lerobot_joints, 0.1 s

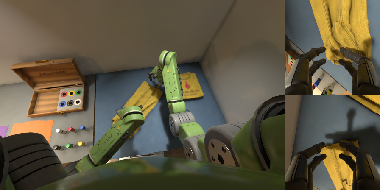R joints -3 3 29 80 142 126 -73, 548 -141 82, 17 13 -98, -82 -54 -21, 36, tips 18 -26 147, 18 26 147, -18 26 147, -18 -26 147. L joints -50 -50 59 95 21 -127 122, 318 77 86, 33 24 -91, -77 -48 -41, 36, tips 18 26 147, 18 -26 147, -18 -26 146, -18 26 147. Torso joints 737. Base. Head -6 63. Camera 95 -6 783, 45 -5 -89, -10 -100 0
{"right_j1.pos": -3.4, "right_j2.pos": 2.9, "right_j3.pos": 28.7, "right_j4.pos": 79.7, "right_j5.pos": 142.3, "right_j6.pos": 125.9, "right_j7.pos": -72.5, "right_grip.pos": 28, "right_thumb_x.pos": 18.2, "right_thumb_y.pos": -25.9, "right_thumb_z.pos": 146.6, "right_index_x.pos": 18.4, "right_index_y.pos": 25.9, "right_index_z.pos": 146.8, "right_middle_x.pos": -18.4, "right_middle_y.pos": 25.7, "right_middle_z.pos": 146.7, "right_ring_x.pos": -18.4, "right_ring_y.pos": -25.7, "right_ring_z.pos": 146.7, "left_j1.pos": -49.6, "left_j2.pos": -49.8, "left_j3.pos": 59.0, "left_j4.pos": 95.4, "left_j5.pos": 20.7, "left_j6.pos": -127.4, "left_j7.pos": 121.7, "left_grip.pos": 29, "left_thumb_x.pos": 18.3, "left_thumb_y.pos": 26.2, "left_thumb_z.pos": 146.6, "left_index_x.pos": 18.4, "left_index_y.pos": -25.7, "left_index_z.pos": 146.8, "left_middle_x.pos": -18.4, "left_middle_y.pos": -25.8, "left_middle_z.pos": 146.4, "left_ring_x.pos": -18.4, "left_ring_y.pos": 25.8, "left_ring_z.pos": 146.6, "t1.pos": 736.8, "forward.pos": 0.0, "left.pos": 0.0, "turn_left.pos": 0.0, "pan.pos": -5.7, "tilt.pos": 63.0}

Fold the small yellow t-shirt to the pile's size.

{"right_j1.pos": -3.0, "right_j2.pos": 1.7, "right_j3.pos": 29.7, "right_j4.pos": 80.6, "right_j5.pos": 140.0, "right_j6.pos": 128.2, "right_j7.pos": -70.5, "right_grip.pos": 30, "right_thumb_x.pos": 18.2, "right_thumb_y.pos": -27.9, "right_thumb_z.pos": 146.6, "right_index_x.pos": 18.4, "right_index_y.pos": 27.9, "right_index_z.pos": 146.8, "right_middle_x.pos": -18.4, "right_middle_y.pos": 28.2, "right_middle_z.pos": 146.7, "right_ring_x.pos": -18.4, "right_ring_y.pos": -28.2, "right_ring_z.pos": 146.7, "left_j1.pos": -44.1, "left_j2.pos": -46.4, "left_j3.pos": 59.3, "left_j4.pos": 93.7, "left_j5.pos": 23.3, "left_j6.pos": -126.9, "left_j7.pos": 112.6, "left_grip.pos": 31, "left_thumb_x.pos": 18.3, "left_thumb_y.pos": 28.2, "left_thumb_z.pos": 146.6, "left_index_x.pos": 18.4, "left_index_y.pos": -28.2, "left_index_z.pos": 146.8, "left_middle_x.pos": -18.4, "left_middle_y.pos": -28.3, "left_middle_z.pos": 146.4, "left_ring_x.pos": -18.4, "left_ring_y.pos": 28.3, "left_ring_z.pos": 146.7, "t1.pos": 736.8, "forward.pos": -0.1, "left.pos": -0.1, "turn_left.pos": 0.0, "pan.pos": -5.7, "tilt.pos": 63.0}
